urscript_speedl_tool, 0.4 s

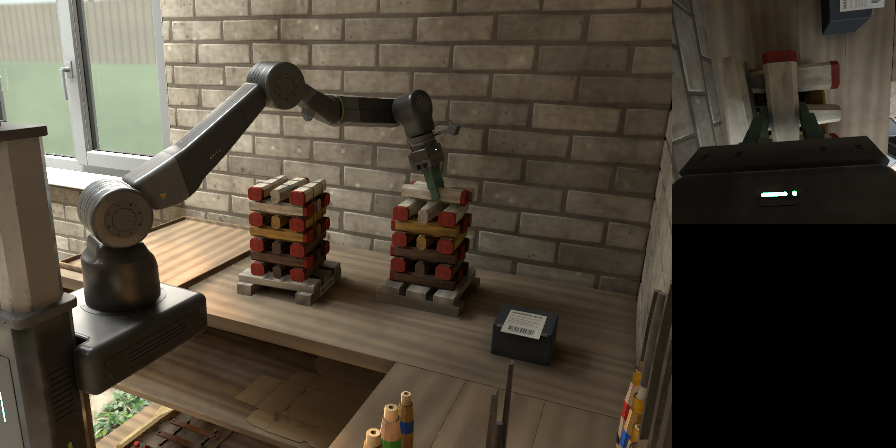R 262 346 1423, 31 94 -16, -45 0 -89, 39. Base. Camera 625, 0 29 96, 100 -1 0

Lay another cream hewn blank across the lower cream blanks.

speedl(in_tool([-0.004, 0.001, 0.009, 0.00, 0.00, 0.00]), a=5)
rq_move(129)
set_base([0.000, 0.000, 0.000])
